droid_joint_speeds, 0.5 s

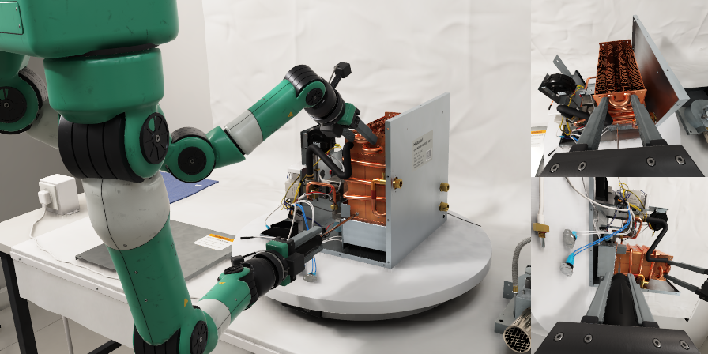R joints -33 6 80 -100 -18 -170, 485 23 179, 97 25 0, 0 2 100, 27. L joints -25 59 64 148 78 33, 637 43 358, 79 21 -58, 26 -97 0, 42. Torso joints 291. Base. Camera -274 -864 689, 56 77 -30, 80 -60 -6

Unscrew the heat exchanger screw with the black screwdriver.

[0.00, 0.00, -0.02, -0.07, 0.01, 2.16, 1.00, 0.00, 0.00, 0.00, 0.00, 0.00, 0.00, 0.59, 0.000, 0.000, 0.000, 0.000]
